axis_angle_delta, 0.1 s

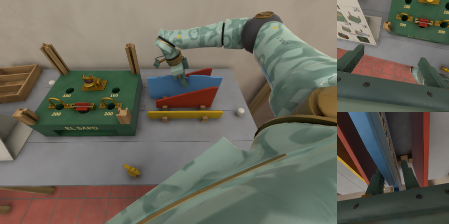R 472 -388 121, -23 -33 -92, 83 -56 0, 34. L 484 221 432, 44 -2 -90, -54 -80 -25, 110. Base. Head -34 54. Camera 105 -41 569, 48 -33 -81, -57 -82 0

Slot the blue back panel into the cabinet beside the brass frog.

right position: 0.0 -0.1 0.1; gripper: 0.0
left position: 0.0 0.0 0.0
base: 0.0 0.0 0.0
head: 0.1 0.0
